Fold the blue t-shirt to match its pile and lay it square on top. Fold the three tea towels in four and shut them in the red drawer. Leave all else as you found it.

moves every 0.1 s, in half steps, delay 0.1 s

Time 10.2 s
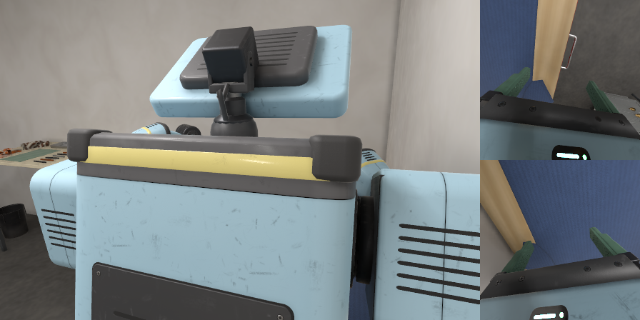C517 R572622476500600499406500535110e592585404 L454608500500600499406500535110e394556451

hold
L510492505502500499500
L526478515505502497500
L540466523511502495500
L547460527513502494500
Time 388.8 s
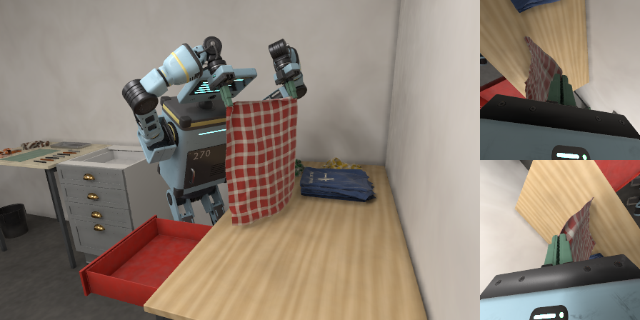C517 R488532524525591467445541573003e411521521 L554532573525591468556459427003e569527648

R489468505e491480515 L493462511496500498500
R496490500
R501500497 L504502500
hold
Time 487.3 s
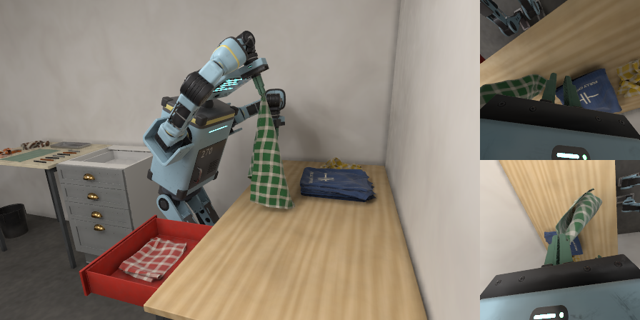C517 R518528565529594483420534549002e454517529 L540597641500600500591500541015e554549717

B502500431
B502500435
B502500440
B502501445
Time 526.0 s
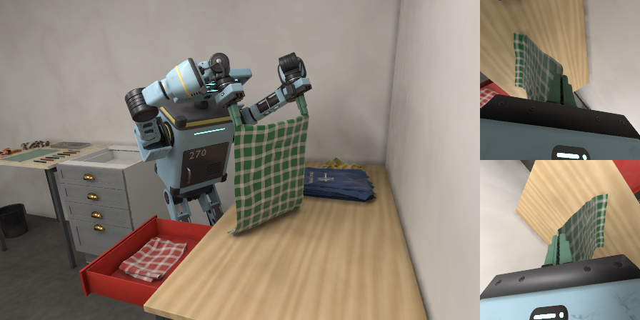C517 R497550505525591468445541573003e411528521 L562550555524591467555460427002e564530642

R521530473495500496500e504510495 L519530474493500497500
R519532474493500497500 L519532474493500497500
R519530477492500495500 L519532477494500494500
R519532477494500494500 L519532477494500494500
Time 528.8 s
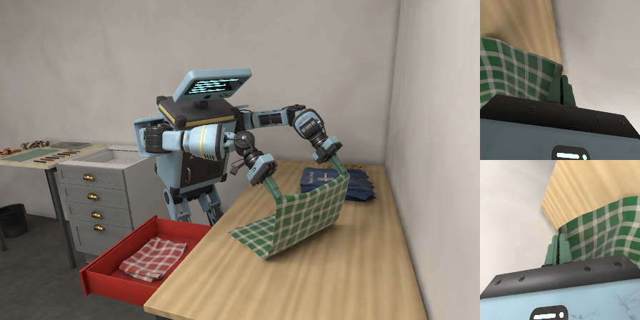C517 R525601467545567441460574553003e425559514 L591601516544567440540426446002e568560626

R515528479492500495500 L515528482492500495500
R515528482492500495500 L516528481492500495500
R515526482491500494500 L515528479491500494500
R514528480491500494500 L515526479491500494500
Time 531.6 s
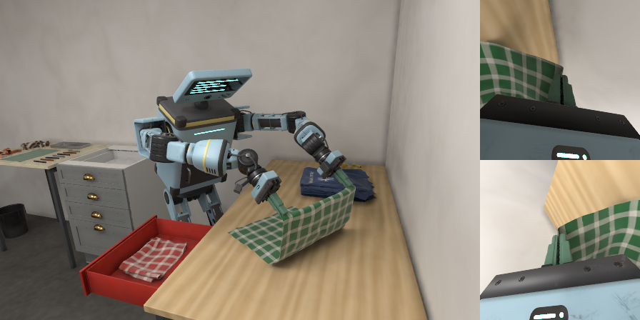C517 R528611463547561437463579549003e428566514 L594611512547561437537421451002e566567623

R473494536510500508500e477476493 L474496537509500506500
R472498538509500506500 L474496537509500506500
R472498538509500506500 L471498537509500506500e509480523
R472500538509500506500 L471498537509500506500
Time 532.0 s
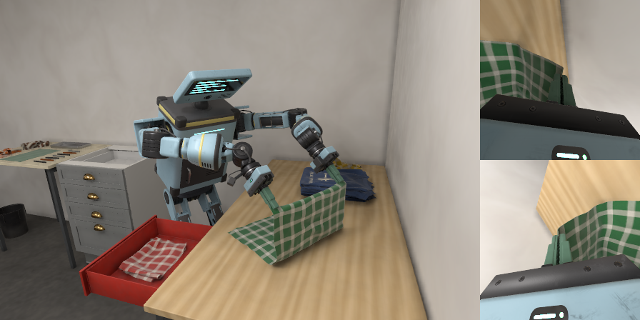C517 R521610471544568441459573555002e422562512 L588610520544568441541426446002e569564629

R473500536509502506500 L471500537509500506500
R474504537509500506500 L474506537509500506500
R475508536509500506500 L474508535509500506500
R474512535509500506500 L474512535509500506500
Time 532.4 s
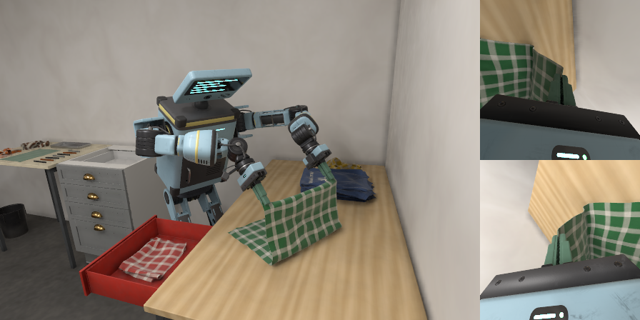C517 R515611480540574446456567559002e416559510 L581611530540574446544433441002e572561635

R473516536509500506500 L471516534509500506500
R474518535509500506500e485492498 L473518536509500506500
R476520533506500506500 L473520533508500505500
R476520533505500504500 L477520531505500504500
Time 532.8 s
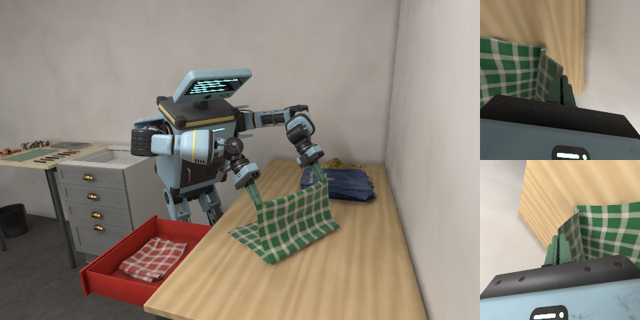C517 R509614488537579450453562563002e412558510 L575614537537578450547438437002e573561639

R475524532505500504500 L477522531505500504500
R478522530505500504500 L477522531504500502500
R478524530 L478526530504500502500e505500516
R477528528504500502500 L479528527504500502500
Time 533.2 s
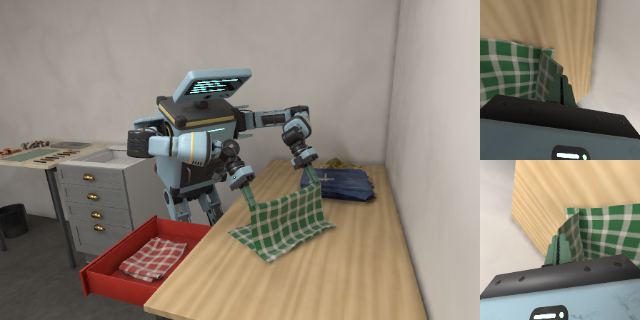C517 R504619495535581453452559565002e409560509 L570620544535581453548441435002e575563643

R479530527 L479528527
R481530526 L479530527504500502500
R481534526501500502500 L479534527
R481534526504500502500e497508499 L481534526
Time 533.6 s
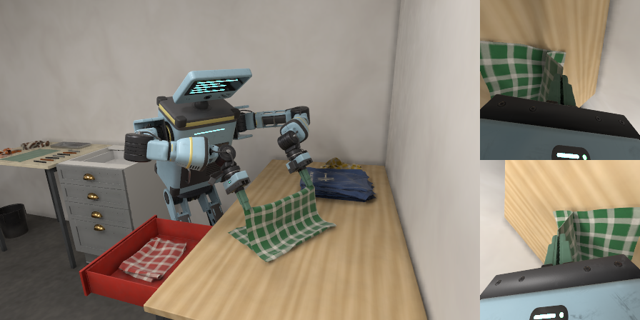C517 R499626501534582454451558566002e407563508 L565626550534582454549443434002e576565646

R482534525 L483534522501500502500
R485532521501500502500 L485532521
R485534518 L486534520
R487532517 L487532517
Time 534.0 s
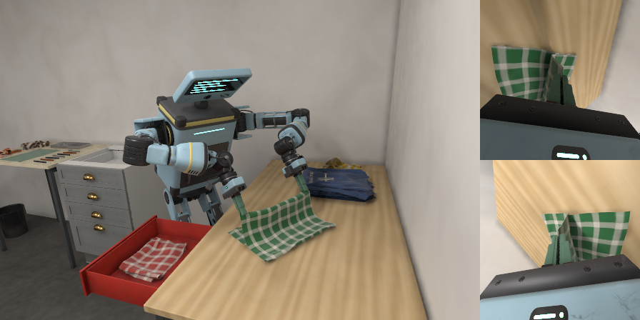C517 R496633506534583455450556566002e406566508 L562633555534582455549443434002e576569648

R487532517 L486532516
R488530515 L488530515
R489530513499500498500 L491530515
R491530512 L491530512499500498500
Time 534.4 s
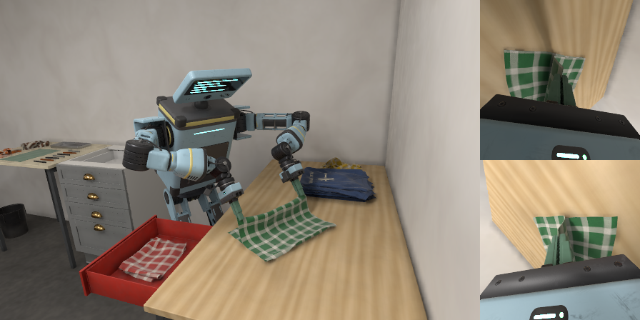C517 R493640509534582455451557566002e406570507 L559640559534582455549443434002e576572649

R491530512497500499500 L491530512498500497500e500512500
R490530511497500499500 L492530510
R492532510499500498500e503514501 L492530510497500499500
R495528508498500497500 L494530509496500498500
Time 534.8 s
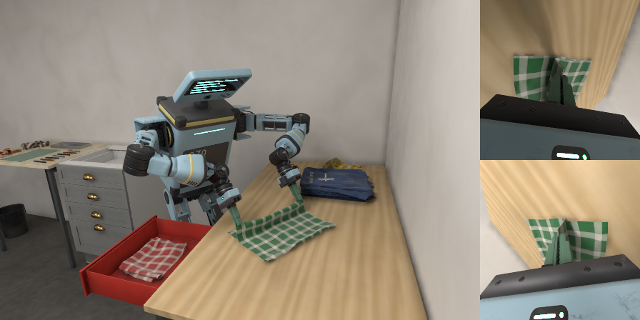C517 R491647512535581453452558565002e406575508 L557647561535581453548442435002e576576649

R499516505 L498516504
L498504501
L500500500
hold
hold
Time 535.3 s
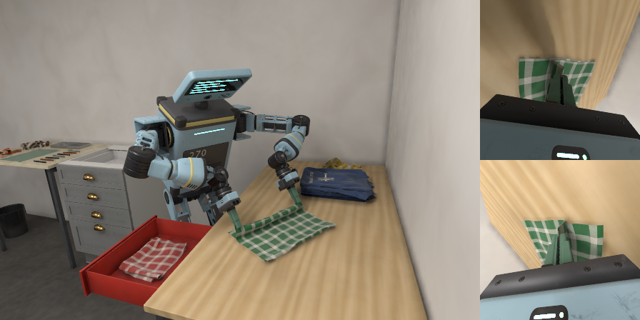C517 R491649512536580453452559565002e406576508 L557649562536580452548440436002e576578649

hold
R493506507498500501500 L494504509
R488510515497500499500 L489510516
R485512518 L485512518497500499500
R487512517497500499500 L484512517
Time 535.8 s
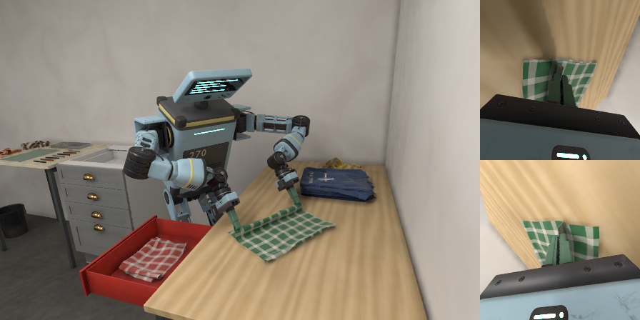C517 R489651514536580452452560564002e406577508 L555651564536580452548440436002e576579651

R488514515497500499500 L487514517497498499500
R488514515 L489512516
R488512515499500498500 L491512515499500498500
R491512515 L489512513
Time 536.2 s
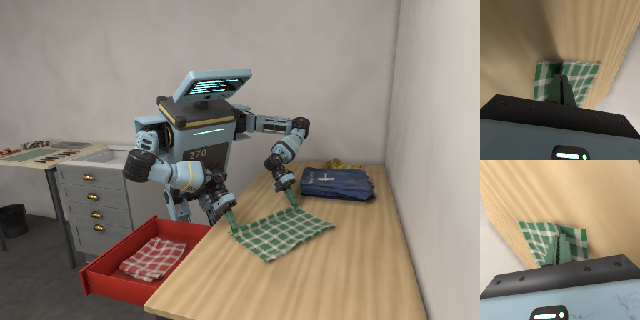C517 R487653517536579451452561563002e405580508 L553653567537579451548439437002e576581652

R489512513497500499500 L489512513499500498500
R491510512 L491512512
R495506508
L498502501
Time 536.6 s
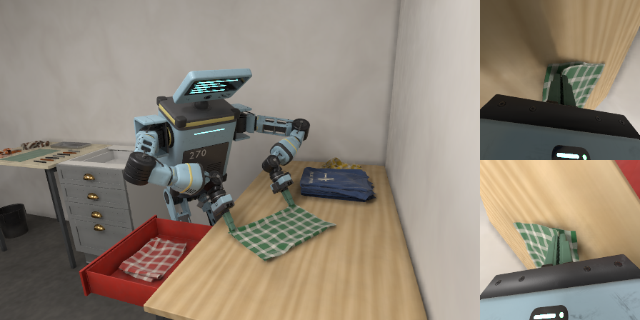C517 R484656520537578449453563562002e405582508 L551656570538578450547438438002e576584653

hold
hold
R500502500502500499512 L500500500499500498512
hold
L498502501
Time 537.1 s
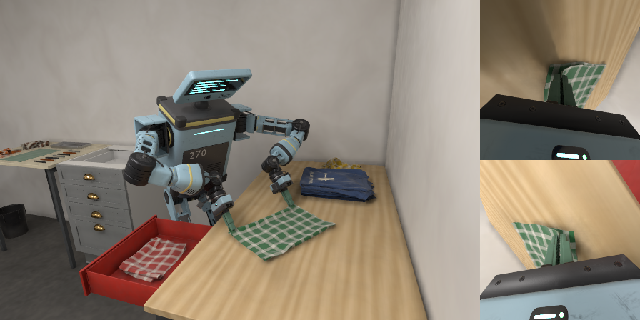C517 R484656521538578450453563562015e405583508 L550656570538578450547437438014e576584653

R498500501 L498500501500502500500
R498498504 L498498504
R495494508 L497494507e501492502
R492490510 L492490510e502490503
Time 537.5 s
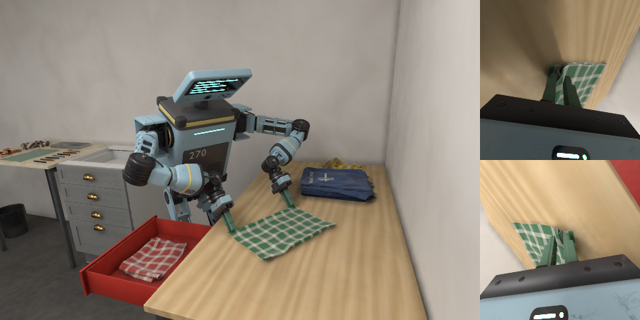C517 R484656521538578450453563562014e405582508 L550656571538578449546437438014e576583653

R489486513 L489486513e501492506
R489484516 L489484516
R489484516 L489484516
R488484515 L488484515
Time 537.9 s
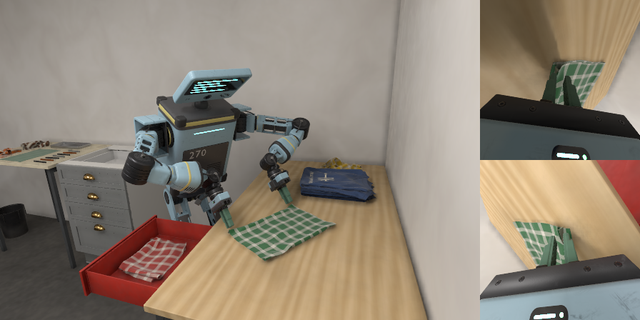C517 R481653525538578450453563562014e404581508 L548652574538578449546437438014e577582655

R486484516e499488498 L487486517
R487484517 L487484517
R488484519 L487484517
R493490511 L492490510
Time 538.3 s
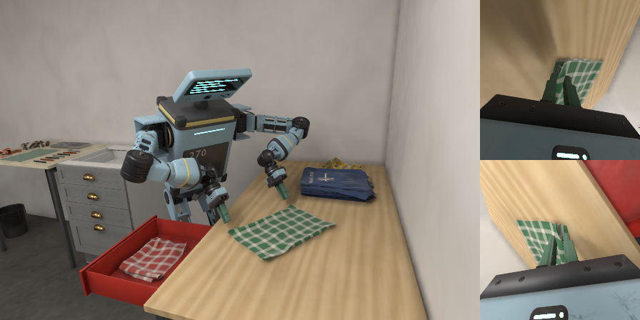C517 R479649528538578450453563562014e403579508 L545649577538578449546437438014e577581656

hold
L500500500
hold
B500500499
B504498489
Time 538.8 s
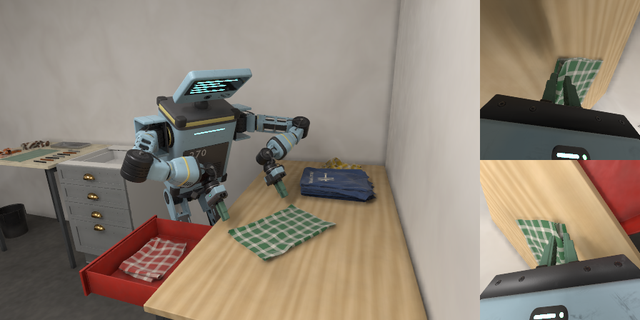C517 R478648529538578450453563562014e403579508 L544648579538578449546437438014e577581657

B510495473
B515492460
L499502494500500500500 B516492458
B512494469
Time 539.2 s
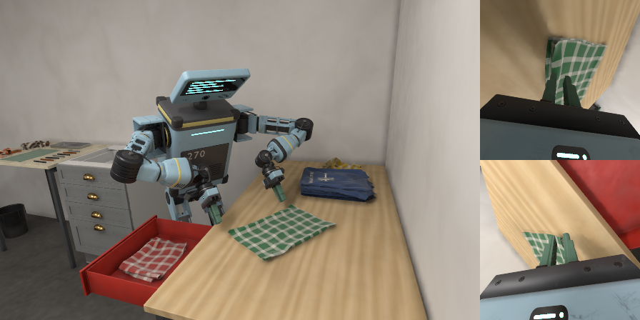C517 R469648520533578447459563566014e395579506 L539648564533578446540437434014e579581643

B505498487
L501498506
hold
hold
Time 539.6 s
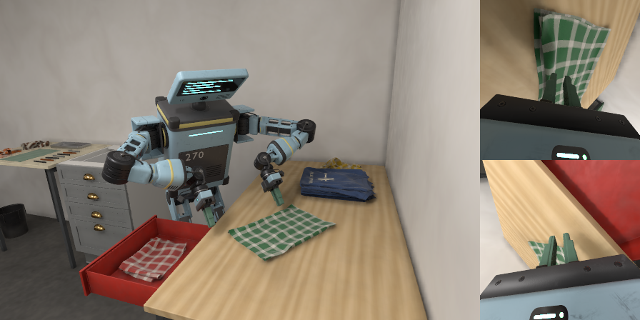C517 R465648517531578445462563568014e388579505 L537648558531577445538437432014e579581631

hold
hold
hold
R502498503502502499524 L502498499502502499532
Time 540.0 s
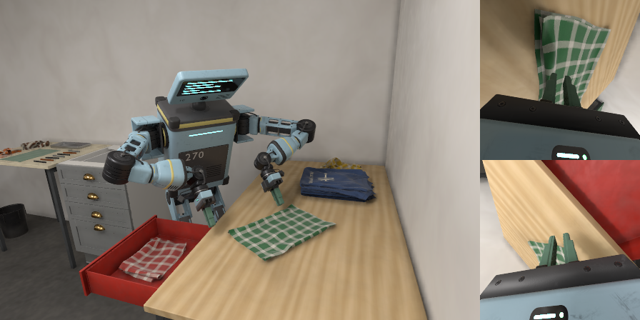C517 R465648517531578446462563568014e388579505 L537648558531577445538437432014e579581631

R512494509509510499500 L504492484509510499500
R525492518516520500500 L506484468516520500500
R532490522518524498500 L509480464518524498500
R531490523518526498500 L507480465520524497500
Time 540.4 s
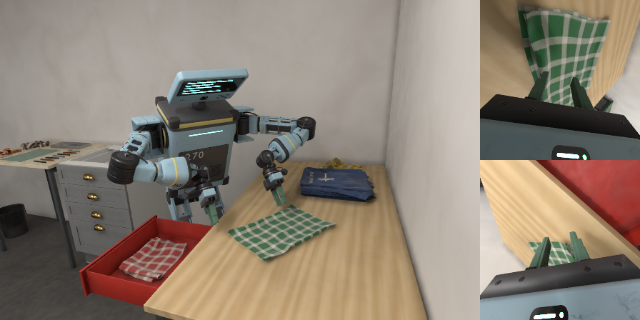C517 R468647520526582449470557576038e392579505 L538646553526582448530442424046e579577630

R530492522517526497500 L506482464518524496500
R530494522517524497500 L508484463517524497500
R530494522517524497500 L509486464516524495500
R532494522515524498500 L509488464516524495500
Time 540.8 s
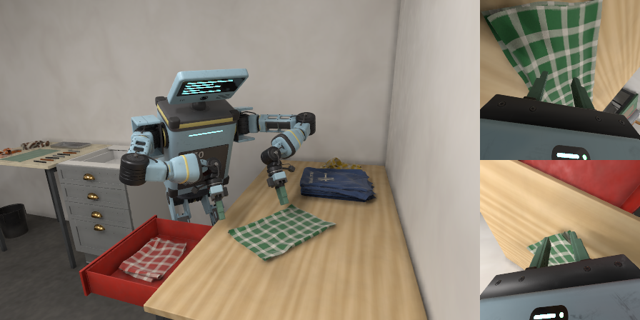C517 R476645525518589457489545589038e403582507 L540642544519588457511454412046e578569624

R532496522514524496500e540504508 L506490464516524495500e487472468
R530498522514524496500 L508490463513524494500
R530498522514524496500 L508492463513524494500
R530498522512524497500 L508494463513524494500
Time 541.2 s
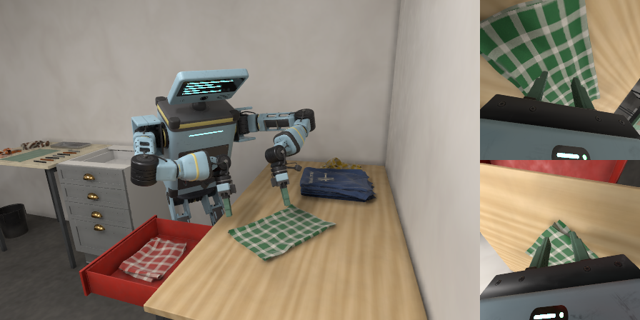C517 R483644530512593464507535593038e411584509 L541640536515592463492464407046e575565617

R530498522512524497500 L509496464513524494500
R530498522512524497500 L509496464513524494500
R530500522512524497500 L509496464511524495500
R531502521511524495500 L508498463511524495500
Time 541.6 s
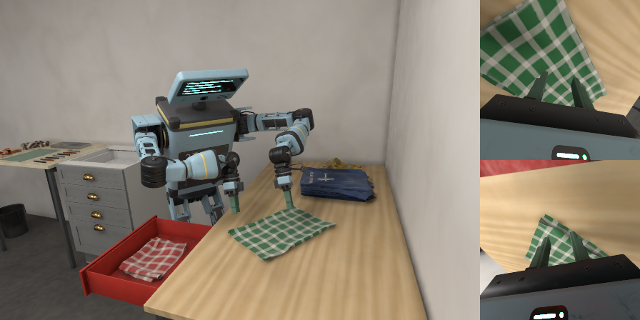C517 R490644535508595471526526593038e419587512 L543639528513594470473474407046e571563610

R531502521511524495500 L508502463511524495500
R530504522512524497500 L509504464510524496500
R530506522511526498500 L509506464510524496500
R530506522511526498500 L509508464510524496500
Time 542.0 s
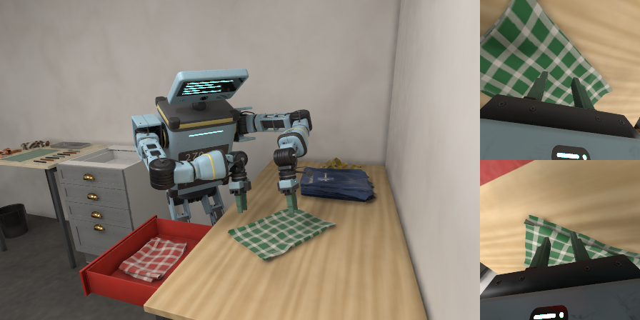C517 R496645540505598478544517588038e425591516 L545640520510596476455483412046e567565602

R530508522511526498500 L508510463509524495500e473506463
R530512522512526500500 L509514464510526494500e470506462
R530512522513524499500 L509514464507526493500
R530514522513526499500e524510520 L509516464507524493500
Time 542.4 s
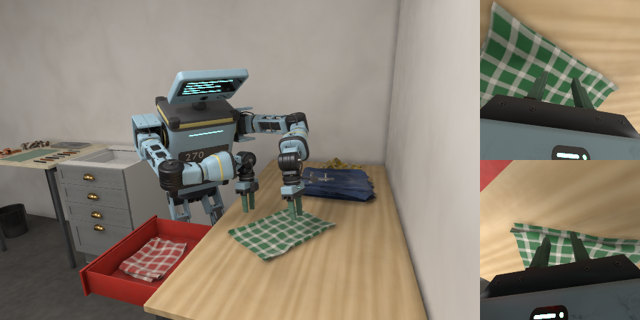C517 R502647544502599486559511580038e430593519 L546642512510598480440490420046e562566596

R530514522512526500500 L509516462507524493500
R530516522512526500500 L508520463506526494500
R530518522513526499500 L509524464505526492500
R529516520512526497500 L509520464505524492500
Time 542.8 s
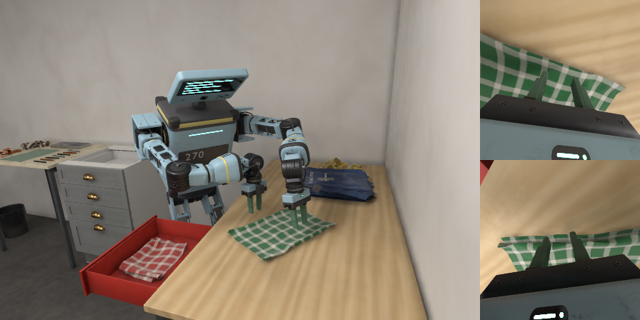C517 R510650550500600497576502565038e437597526 L549647503511598484424498435046e552572586

R517510513507516500500 L505512478502516496500
hold
hold
hold
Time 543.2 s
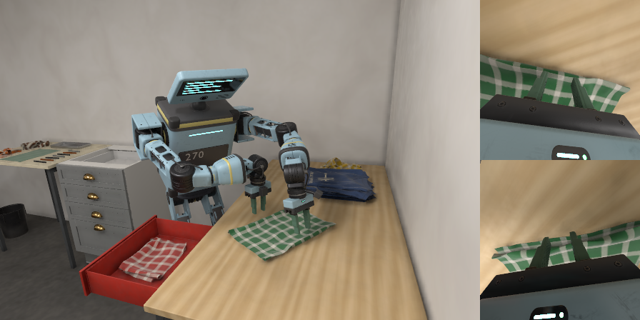C517 R512652551499600500580501560038e439599528 L549648500511598484420500441046e549574584

R504510495501500497500 L496508498
R509516492 L495516496502498499500
R509518492 L496520498
R510516494 L499516498
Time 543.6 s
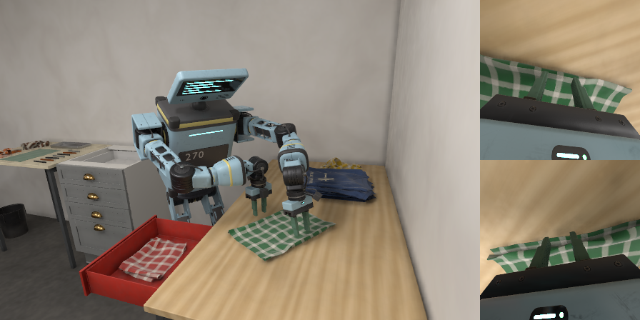C517 R513654550500600500580500560038e439600528 L548651500512598485420500440046e547576583

R509514495 L499516498
R506512494 L500514500
R504510495 L500514500
R504508495 L502512499
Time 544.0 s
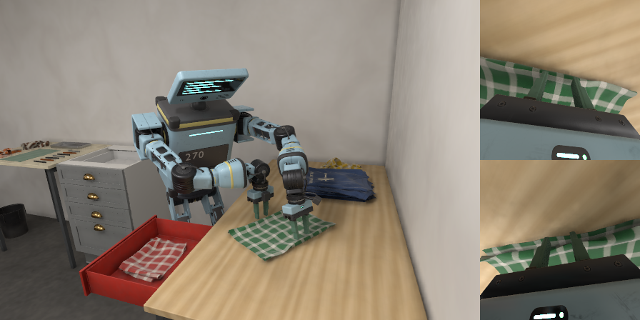C517 R515657549500600500580500560038e440601529 L548655500512598485420500440046e546578582

R505506497 L500510500
R504504495 L500510500
R502502496 L500510500
R501502497 L500508500
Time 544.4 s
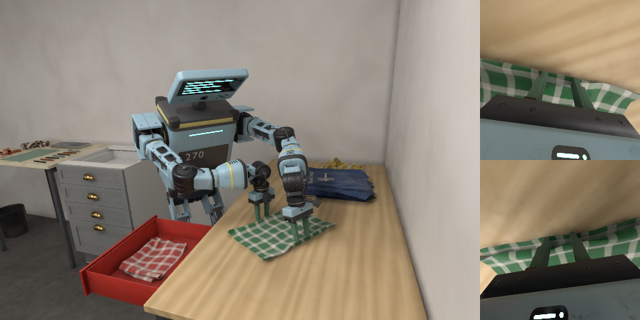C517 R516658548500600500580500560038e440601530 L548657500512598485420500440046e546580582

L500504500
R502500499 L500502500
hold
R500500500
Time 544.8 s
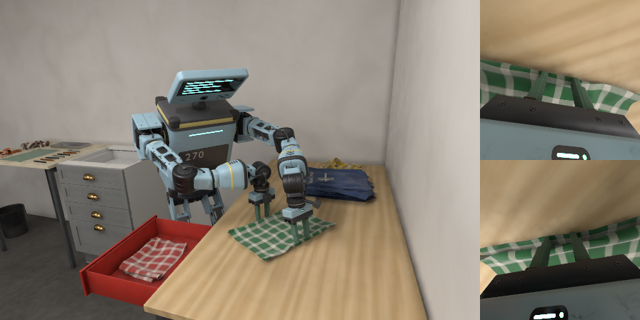C517 R516658548501600500580500560038e441601530 L548657500512598485420500440046e546580582

hold
R500504500 L500502500
R500506500 L502504499
R500506500 L502506499
R500506500 L500506500
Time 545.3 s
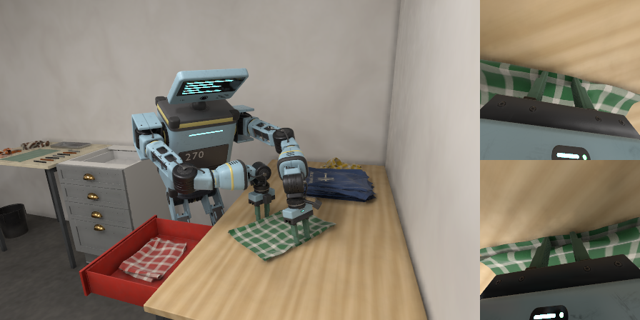C517 R516659548501600500580500560038e441601530 L549658500512598485420500440046e545581582

R500506500 L499506498
R500506500 L501506497
hold
hold
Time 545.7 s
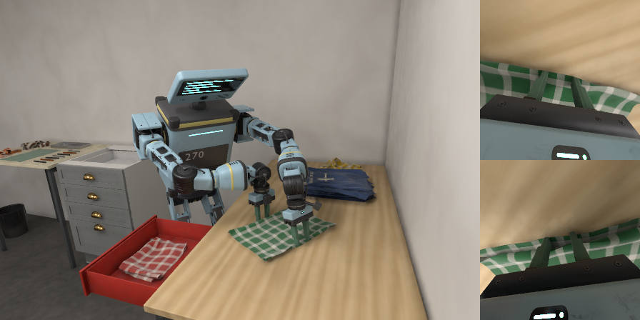C517 R516660548500600500580500560039e441601530 L549659499512598485420500440046e545582582

hold
L500502500
L500504500
L502506499
L502506499
hold
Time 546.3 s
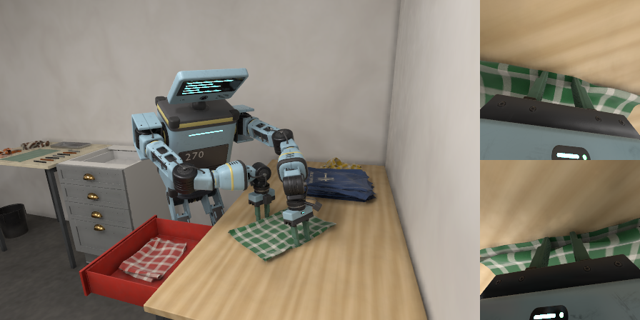C517 R516660548501600500580500560039e441601530 L549659499512598484420500440046e544582581

L502508499
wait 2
R500506500502498499491 L502508499499500498491
hold
R500506500500500500500
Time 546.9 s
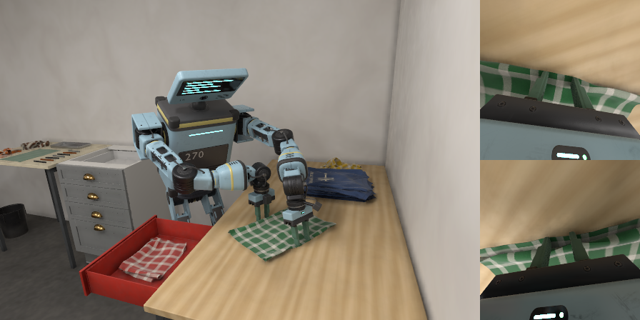C517 R516660548501600500580499560030e440602530 L548659499512598484420500440038e545582582

R500506500500500500491 L503508501500500500491
hold
R500506500500500500491 L503508501502500499491
hold
